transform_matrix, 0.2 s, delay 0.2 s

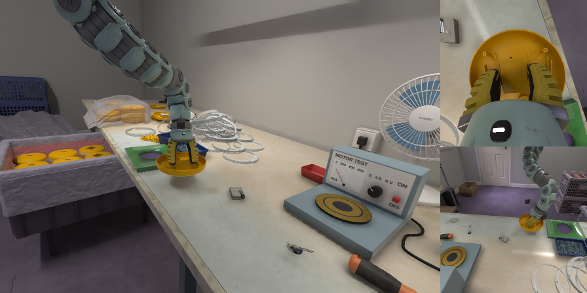R 426 -174 75, -36 -20 -91, -49 87 0, 45. Camera -183 -376 335, 94 13 -31, 16 -98 8
matrix: -0.796 -0.486 -0.361 0.426 -0.443 0.874 -0.200 -0.174 0.413 0.000 -0.911 0.075; gripper: 0.045

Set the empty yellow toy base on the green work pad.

matrix: -0.691 -0.650 -0.316 0.489 -0.595 0.760 -0.262 -0.115 0.411 0.007 -0.912 0.109; gripper: 0.042
